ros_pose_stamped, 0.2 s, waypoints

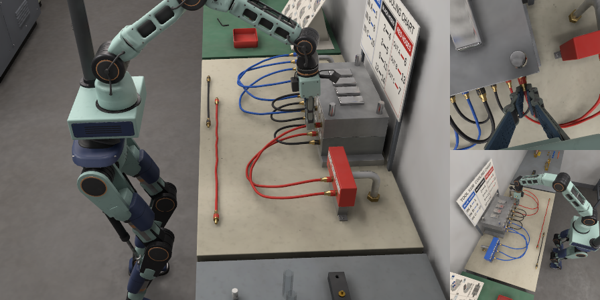R 654 -120 136, 10 -1 -99, 0 -100 1, 9. Base. Camera 383 -1483 1095, 0 79 -61, 100 -2 -3
pose: {position: {x: 0.6540, y: -0.1198, z: 0.1365}, orientation: {x: 0.999, y: 0.000, z: 0.051, w: 0.004}}
gripper: {position: 0.0092}
base: {forward: 0.0000, left: 0.0000, turn_left: 0.000}

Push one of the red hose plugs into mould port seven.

pose: {position: {x: 0.6541, y: -0.1198, z: 0.1375}, orientation: {x: 0.999, y: -0.001, z: 0.051, w: 0.005}}
gripper: {position: 0.0234}
base: {forward: -0.0009, left: 0.0000, turn_left: 0.000}
